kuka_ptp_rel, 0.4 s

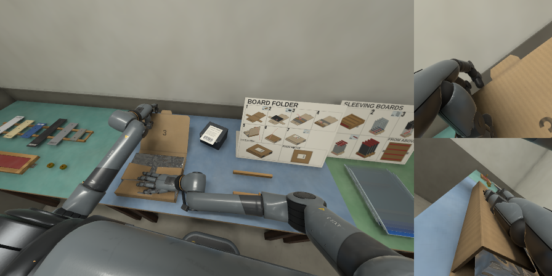R joints 41 12 -91 90 28 -14 15, 300 274 771, -3 42 -91, 1 91 42, 28, tips 55 105 74, 34 144 92, 6 153 98, -22 146 95. L joints -1 38 0 108 19 -44 24, 608 407 924, 40 3 -91, -91 -9 -41, 28, tips 17 -17 108, 27 -79 109, 6 -44 75, -13 -41 67. Torso joints 670. Base. Head 12 50. Camera 124 12 1421, 63 14 -77, 21 -98 0

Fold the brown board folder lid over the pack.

R: PTP_REL {A1 0.33, A2 0.14, A3 0.06, A4 0.37, A5 0.24, A6 -0.21, A7 0.15}
R: GRIP(30.8)
R: SET_thumb({thumb_x 1.3, thumb_y -0.9, thumb_z 0.0})
R: SET_index({index_x 0.1, index_y -1.0, index_z 3.2})
R: SET_middle({middle_x 0.0, middle_y 0.6, middle_z 1.2})
R: SET_ring({ring_x 0.1, ring_y -1.2, ring_z 1.2})
L: PTP_REL {A1 -4.57, A2 -2.34, A3 2.01, A4 3.82, A5 -3.80, A6 5.08, A7 0.43}
L: GRIP(11.4)
L: SET_index({index_x -0.1, index_y 1.3, index_z -0.2})
